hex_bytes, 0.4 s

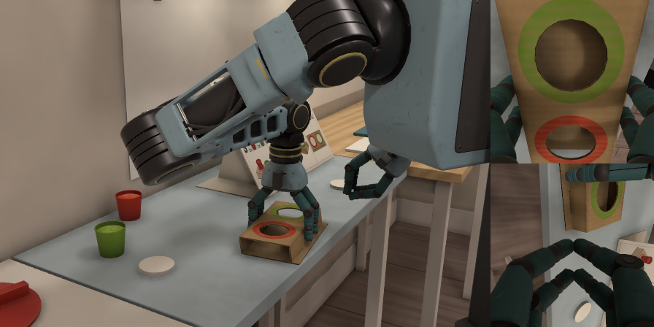R 221 364 1032, -55 79 28, -70 -62 35, 0, tips 18 -5 131, 19 8 131, -19 8 131, -19 -5 131. L 75 423 984, 0 100 0, 92 0 -39, 98, tips 19 57 131, 19 -58 131, -19 -58 131, -19 57 131. Base. Camera 1307, 0 29 96, 100 0 0

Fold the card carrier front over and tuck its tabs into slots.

8AF8108917C28267D6FED8008008008007F38018008008008008008007FF7C37FE8008008004EE8006B67F78009DA7C78009D57C88005FA7C7800800800
